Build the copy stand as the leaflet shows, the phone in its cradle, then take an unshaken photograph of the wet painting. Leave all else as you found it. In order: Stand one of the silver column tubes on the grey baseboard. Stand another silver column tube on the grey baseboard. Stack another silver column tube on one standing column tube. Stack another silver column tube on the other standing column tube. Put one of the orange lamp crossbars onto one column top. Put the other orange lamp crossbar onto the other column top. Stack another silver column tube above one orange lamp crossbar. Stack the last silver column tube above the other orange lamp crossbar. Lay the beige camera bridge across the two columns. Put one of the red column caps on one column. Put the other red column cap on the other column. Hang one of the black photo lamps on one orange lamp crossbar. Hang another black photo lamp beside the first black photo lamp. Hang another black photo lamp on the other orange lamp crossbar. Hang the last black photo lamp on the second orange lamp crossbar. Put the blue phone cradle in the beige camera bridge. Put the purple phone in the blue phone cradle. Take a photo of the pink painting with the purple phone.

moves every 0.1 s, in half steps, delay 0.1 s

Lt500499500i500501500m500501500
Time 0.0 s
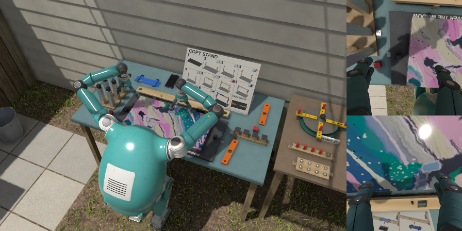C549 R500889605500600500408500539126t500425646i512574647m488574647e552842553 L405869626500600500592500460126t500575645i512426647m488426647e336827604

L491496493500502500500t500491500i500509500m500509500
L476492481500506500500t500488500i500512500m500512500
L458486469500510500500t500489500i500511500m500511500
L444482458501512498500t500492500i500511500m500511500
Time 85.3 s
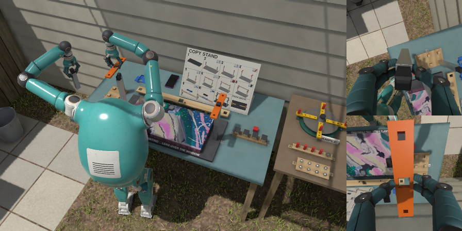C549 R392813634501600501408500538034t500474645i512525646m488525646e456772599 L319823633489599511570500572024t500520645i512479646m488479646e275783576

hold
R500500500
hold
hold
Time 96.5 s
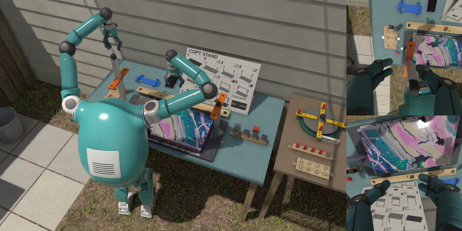C549 R490819595505600508412500548060t500461645i512538646m488538647e537780537 L396779640500600500593500464048t500533645i512468646m488468646e338753604

L481586556e479538524
L481586554
L482590549
L480592548501502498500
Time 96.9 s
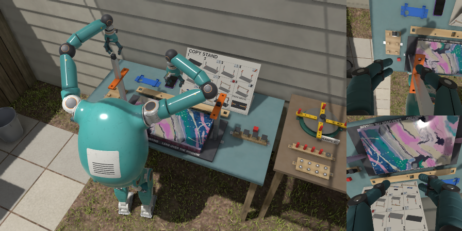C549 R490819595505600509412500548060t500461645i512538646m488538647e537780537 L391800654500600500593500464048t500533645i512468646m488468646e335761610

L481590544
L482592542500502500500
L484594540502504501500
L485596539
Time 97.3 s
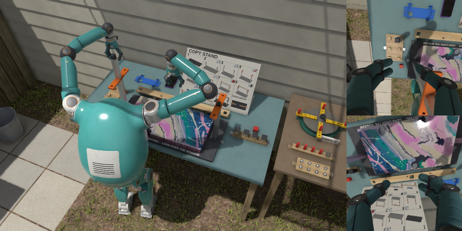C549 R490819595505600509412500548060t500461645i512538646m488538647e537780537 L387819664501600500593499463048t500533645i512468646m488468646e332771615

L486596537500502500500
L487596536
L488592531
L492586527500502500500
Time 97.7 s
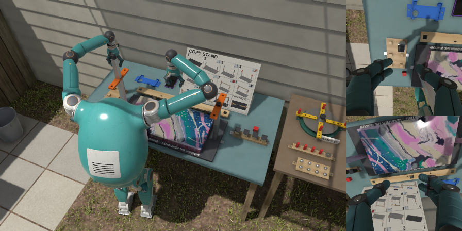C549 R490819595505600509412500548060t500461645i512538646m488538647e537780537 L385838671501600500592500461048t500533645i512468646m488468646e332781619

L494568521
L496546515
L498522506500500500500
L499508502
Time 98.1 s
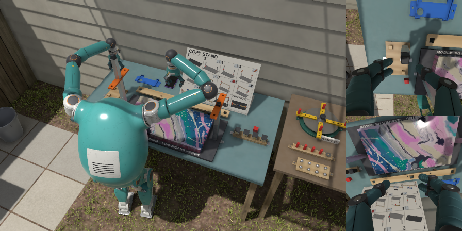C549 R490819595505600509412500548060t500461645i512538646m488538647e537780537 L383854676500600500592500461048t500533645i512468646m488468646e333790621

hold
hold
hold
L504522498
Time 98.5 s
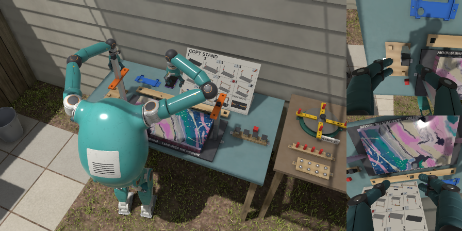C549 R490819595505600509412500548060t500461645i512538646m488538647e537780537 L383856677500600500592499460048t500533645i512468646m488468646e333790621

L508548499502498501500
L506566499
L503566500
L500560500
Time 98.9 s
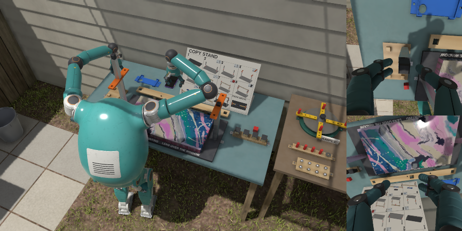C549 R490819595505600509412500548060t500461645i512538646m488538647e537780537 L384864677500600500592500461048t500533645i512468646m488468646e334794622

L500546500
L500526500
hold
hold
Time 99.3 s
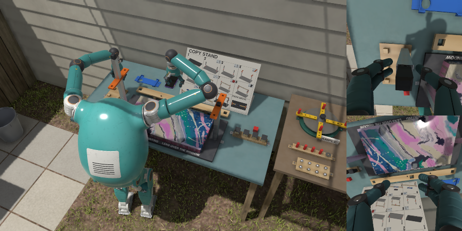C549 R490819595505600509412500548060t500461645i512538646m488538647e537780537 L384875677500600500592500461048t500533645i512468646m488468646e335800623

hold
Lt500495500i500505500m500505500
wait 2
Lt500495500i500505500m500504500
Lt500495500i500505500m500504500
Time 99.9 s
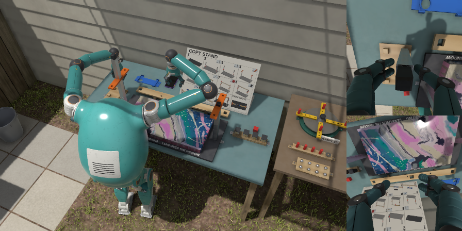C549 R490819595505600509412500548060t500461645i512538646m488538647e537780537 L384874677500600500592500461040t500529645i512472646m488472646e335800623

Lt500495500m500504500
Lt500495500i500504500m500504500
Lt500495500i500504500m500504500
Lt500495500i500504500m500504500
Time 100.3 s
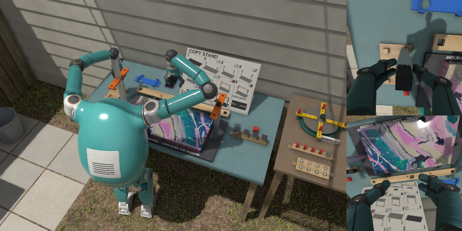C549 R490819595505600509412500548060t500461645i512538646m488538647e537780537 L384874677500600500592500461030t500523645i512477646m488476646e335800623

Lt500499500i500500501m500499500
Lt500490496i500507498m500507498
Lt500480491i500516494m500515495
Lt500473487i500522491m500522492
hold
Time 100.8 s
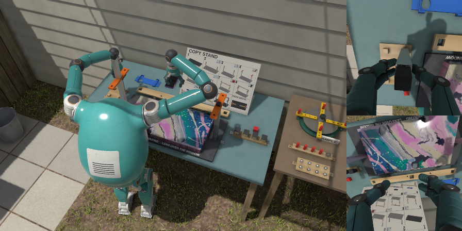C549 R490819595505600509412500548060t500461645i512538646m488538647e537780537 L384874677500600500592500461025t500520645i512478647m488478646e335800623

R505492504501502498500 L500486500i500522492
R513480513501504498500 L500464500
R521468519503508500500 L502438497500502500500
R528458522503514500500 L504416488e495450493
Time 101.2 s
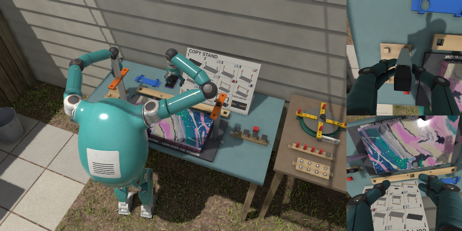C549 R491817596505599509413500549060t500461645i512538646m488538647e537779538 L384871677500600501592500461024t500520645i512479646m488479646e334798623

R533458523504516498500 L506400479e490444490
R533464523504516495500 L508396471497502500500e490440484
R528472522504514495500 L507394468497500500500
R523484523504510495500 L509398466
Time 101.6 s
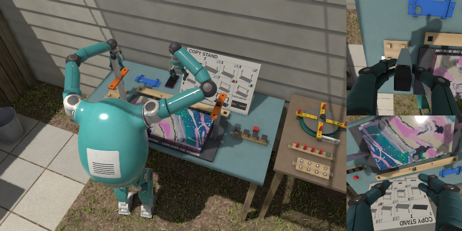C549 R498808601508599511419500558060t500461645i512538646m488538647e536779540 L385851673500600500592500460024t500520645i512479646m488479646e332787620

R514492518 L512394466497498500500
R505498509 L511396463497496500500
L510396462497494500500
L510396462499494502500
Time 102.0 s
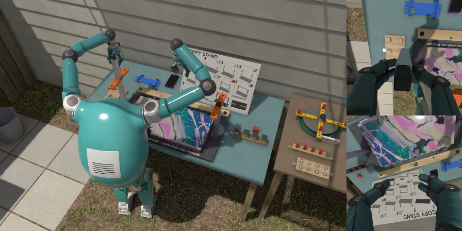C549 R501806605510599512421501562060t500461645i512538646m488538647e536778542 L387829665500600499592500462024t500520645i512479646m488479646e332776617

L510396462499494502500
L510398462497492500500
L510398462497492500500e521450476
L508398463497492500500
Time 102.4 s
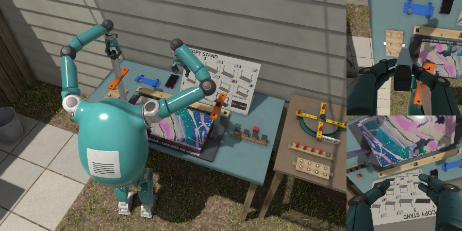C549 R501806605510599512421501562060t500461645i512538646m488538647e536778542 L389807657499600498594500466024t500520645i512479646m488479646e333766613

L506402467499492502500e526450470
L503410470499494502500e527450468
L503418474500494500500e525458471
L502426478e527466475
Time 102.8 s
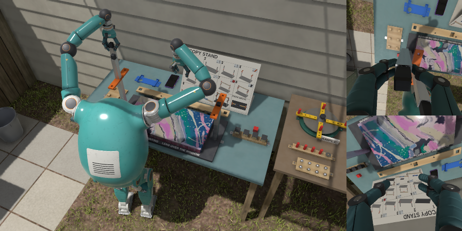C549 R501806605510599512421501562060t500461645i512538646m488538647e536778542 L390786650499600497596500471024t500520645i512479646m488479646e339755606

L501436483500496500500e529468472
L500446487e530464468
L500462490500498500500e522470472
hold
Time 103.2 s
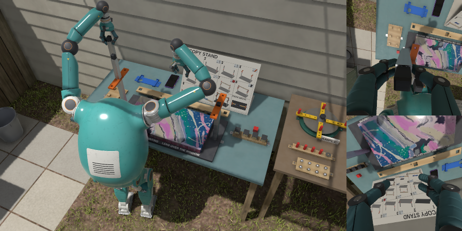C549 R501806605510599512421501561060t500461645i512538646m488538647e536778542 L391772646499600497597500474024t500520645i512479646m488479646e345748600

R500500500
L499502502
hold
L500498500 B500499499
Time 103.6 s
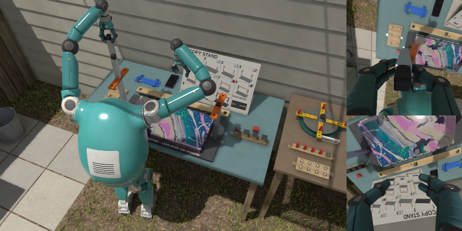C549 R501806605510599512421501561060t500461645i512538646m488538647e536778542 L391770646499600496597500475024t500520645i512479646m488479646e346746599

B499496497
B499492493
R503502500502500501500 B498489490
B498485486
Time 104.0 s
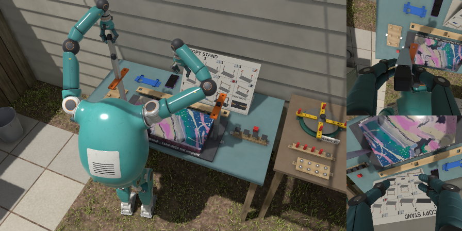C549 R503806603511599512422501562060t500461645i512538646m488538647e537778540 L393770645499600497597500474024t500520645i512479646m488479646e348746599

R501500498 B497481483
B496477480
B496474477
B495472474
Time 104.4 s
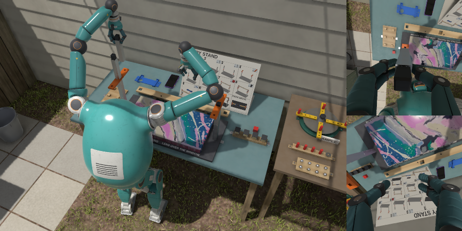C549 R515806596511599512425500566060t500461645i512538646m488538647e546778531 L407770643499600497595500469024t500520645i512479646m488479646e360746599

B495469472
B494467470
B494465469
B494463467
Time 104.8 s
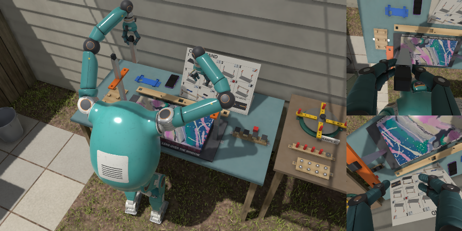C549 R531806584512599512430500571060t500461645i512538646m488538647e559778514 L427770639499600497593500462024t500520645i512479646m488479646e379746598

B494462466
B493462465
B493461465
B493461465
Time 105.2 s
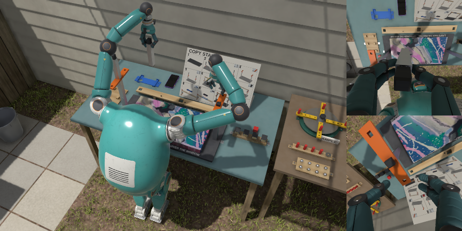C549 R553806565512599510437500578060t500461645i512538646m488538647e574778493 L454770630498600497588500453024t500520645i512479646m488479646e403746594

B493462466
B493463467
B494464468
B494466469
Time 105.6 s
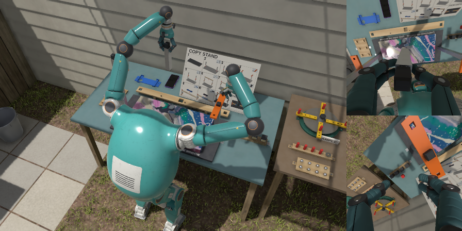C549 R573806543513599509446500584060t500461645i512538646m488538647e586778470 L482770618498600497583500444024t500520645i512479646m488479646e427746588

B495468471
B495470473
Lt500476489i500522491m500521492 B496473476
B496476478
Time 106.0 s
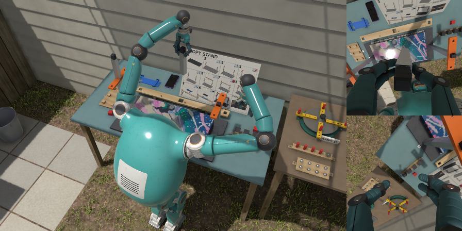C549 R588806523514599508453500588060t500461645i512538646m488538647e595778449 L504770606498600497578500437024t500520645i512479646m488479646e447746580

B496479481
B497483485
B498487488
B499491491
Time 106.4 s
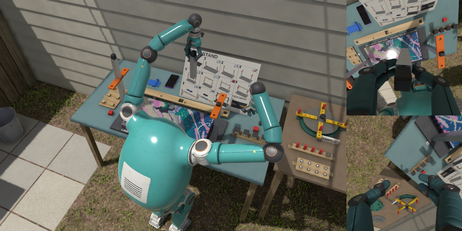C549 R599806507515599507459500591060t500461645i512538646m488538647e599778435 L520770595497600498573500432024t500520645i512479646m488479646e459746575

B499494495
hold
hold
hold
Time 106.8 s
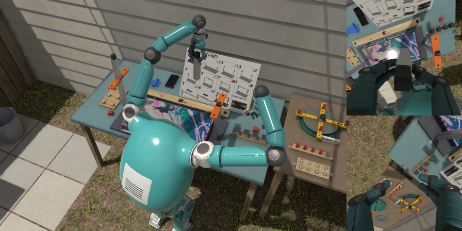C549 R601806502515599507461500592060t500461645i512538646m488538647e600778431 L525770592497600498572500431024t500520645i512479646m488479646e463746573

hold
hold
hold
hold
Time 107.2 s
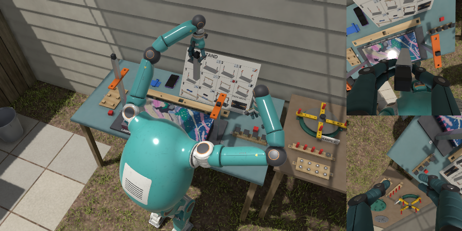C549 R601806503515599506461500592060t500461645i512538646m488538647e600778431 L524770592497600497572500431024t500520645i512479646m488479646e463746573

hold
L507500478500496500500
L514502453501492498500
L519502436501490498500
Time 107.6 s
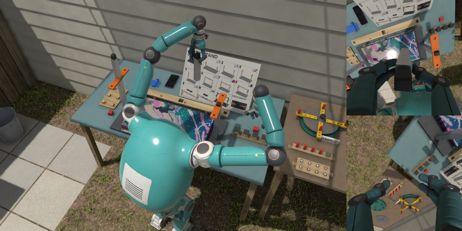C549 R601806503515599506461500592060t500461645i512538646m488538647e600778431 L525770589498600497574500432024t500520645i512479646m488479646e462745573

L523502432501486498500
L528504428501486498500
L533506422501486498500
L539508414501484498500e524484463
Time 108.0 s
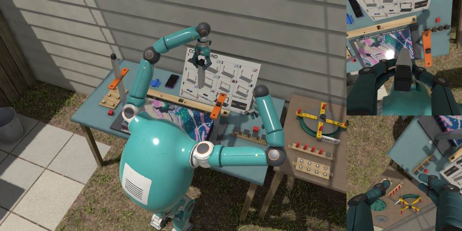C549 R601806503515599506461500592060t500461645i512538646m488538647e600778431 L531771574499600499580500440024t500520645i512479646m488479646e463743569

L546512409500482500500e535486456
L547516417500482500500e538492458
L546518432501484498500
L544524443501484498500
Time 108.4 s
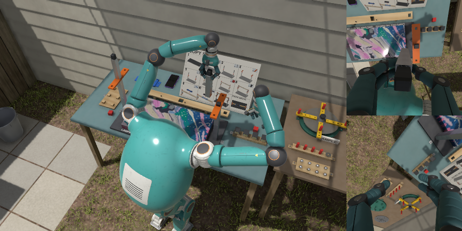C549 R601806502515599506461500592060t500461645i512538646m488538647e600778431 L540774556499600499587501450024t500520645i512479646m488479646e469740561

L545526446501484498500
L539524457501486498500
L530520468501490498500
L515512484
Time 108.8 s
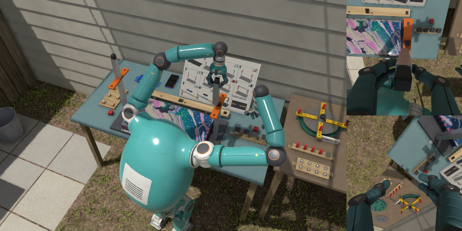C549 R601806503515599506461500592060t500461645i512538646m488538647e600778431 L549779546500600501592501460024t500520645i512479646m488479646e477741554

hold
hold
hold
hold
